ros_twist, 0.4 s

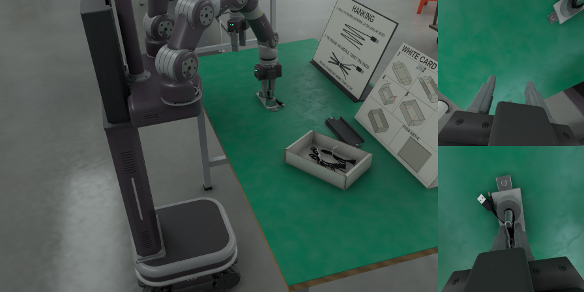R 431 35 34, 0 0 -100, -100 0 0, 17. L 389 278 150, 0 0 -100, -71 -71 0, 56. Base. Camera -84 -1405 838, 17 81 -56, 97 -25 -7

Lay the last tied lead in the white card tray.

right_twist: {linear: {x: 0.000, y: 0.001, z: 0.000}, angular: {x: 0.00, y: 0.00, z: 0.00}}
right_gripper: {position: 0.000}
left_twist: {linear: {x: 0.000, y: 0.000, z: 0.000}, angular: {x: 0.00, y: 0.00, z: 0.00}}
left_gripper: {position: 0.056}
cmd_vel: {linear: {x: 0.000, y: 0.000}, angular: {z: 0.000}}
